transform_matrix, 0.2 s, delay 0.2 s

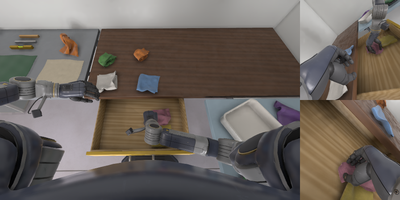R 308 15 701, 0 0 -100, 99 11 0, 30, tips 15 24 124, 21 69 126, 4 70 126, -12 70 122, -28 72 109. L 360 270 894, 9 -38 -92, -21 90 -39, 24, tips 15 -27 124, 21 -66 125, 4 -67 125, -12 -67 121, -27 -68 109. Base. Head 0 63. Camera 95 2 1412, 45 0 -89, 0 -100 0
right matrix: -0.107 0.994 0.000 0.308 0.994 0.107 -0.001 0.015 -0.001 0.000 -1.000 0.701; gripper: 0.030; thumb: 0.015 0.024 0.124; index: 0.021 0.069 0.126; middle: 0.004 0.070 0.126; ring: -0.012 0.070 0.122; little: -0.028 0.072 0.109
left matrix: -0.973 -0.212 0.093 0.360 -0.231 0.896 -0.380 0.270 -0.002 -0.391 -0.920 0.894; gripper: 0.024; thumb: 0.015 -0.027 0.124; index: 0.021 -0.066 0.125; middle: 0.004 -0.067 0.125; ring: -0.012 -0.067 0.121; little: -0.027 -0.068 0.109
base: 0.000 0.000 0.000
head: 0.001 1.101

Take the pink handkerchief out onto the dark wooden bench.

right matrix: -0.107 0.994 0.001 0.309 0.994 0.107 -0.002 0.016 -0.002 0.000 -1.000 0.692; gripper: 0.031; middle: 0.004 0.069 0.126; little: -0.028 0.071 0.109
left matrix: -0.973 -0.212 0.093 0.360 -0.231 0.895 -0.380 0.270 -0.002 -0.391 -0.920 0.894; thumb: 0.015 -0.026 0.124
head: 0.000 1.101
